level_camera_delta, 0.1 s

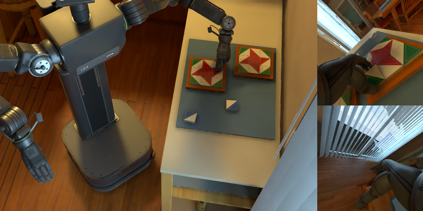R -389 1291 557, 0 100 0, 58 0 -82, 81, tips 13 -10 103, 18 89 104, 3 90 105, -11 90 102, -24 88 86. L 274 1636 1231, -3 99 -12, 14 12 98, 46, tips 13 -10 104, 20 -69 106, 5 -69 105, -9 -36 47, -18 -35 43. Base. Camera 1677, -1 85 52, 100 1 0

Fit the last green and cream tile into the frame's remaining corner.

R500500500 L501499500500500500501t500501500i500499500m500499500r500501500l500500500 B500500500
